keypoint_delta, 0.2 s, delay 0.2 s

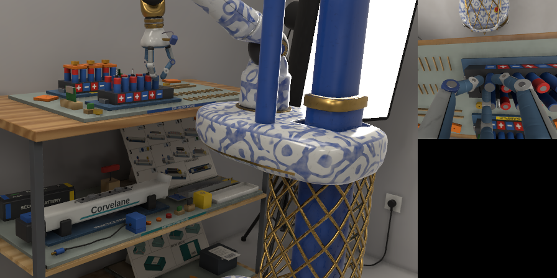R -150 227 1686, 9 100 3, -97 10 -24, 19, tips 0 -16 145, 16 8 146, -17 8 146. Base. Camera 1186, 1 24 97, 100 -5 0

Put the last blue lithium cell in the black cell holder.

R495455491502499504494500494t500495502i501502501m499503501 B500500500
